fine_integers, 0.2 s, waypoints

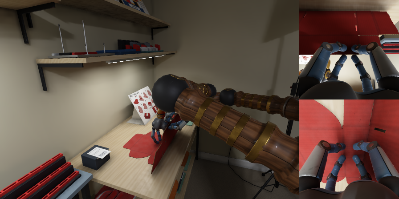R 857 -229 821, 0 0 -100, -85 52 0, 40, tips 0 -29 179, 29 0 179, 0 30 179, -31 1 179. L 729 -127 1028, 68 17 -72, -66 57 -49, 29, tips 0 24 178, 24 1 178, 0 -24 178, -24 0 177. Base. Camera 271 629 1439, 60 -75 -29, -79 -61 -4
85731,-22929,82129,15355,-27403,32,3963,0,-2893,17919,2908,38,17914,-18,3030,17905,-3054,75,17895,72874,-12669,102776,-11615,20805,-2573,2864,0,2408,17804,2445,134,17777,-31,-2415,17752,-2396,-23,17735,0,0,0

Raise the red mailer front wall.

85705,-22892,81187,15473,-27352,0,4388,0,-3290,18012,3240,142,18018,-112,3044,17886,-3238,76,17971,74972,-12124,103187,-11699,20679,-2593,3994,0,2933,17906,3200,-84,17905,-31,-3015,17852,-2996,-23,17835,3,2,9
